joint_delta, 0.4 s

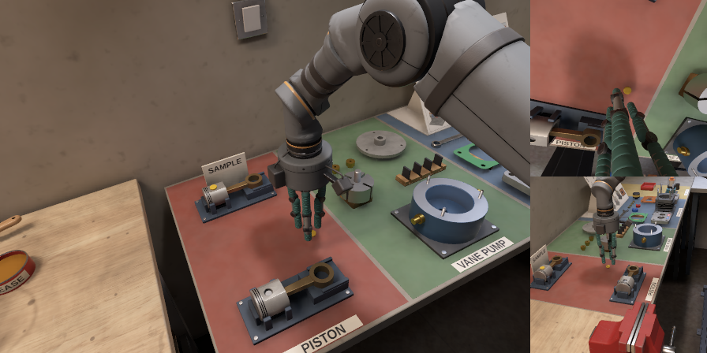R joints 74 -81 58 75 -14 55 -68, 552 -97 54, -1 1 -100, 86 -50 -2, 33. Torso joints 824. Camera 115 137 578, 75 -26 -61, -40 -91 -11

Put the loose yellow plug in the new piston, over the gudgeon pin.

R483541542468501481485500
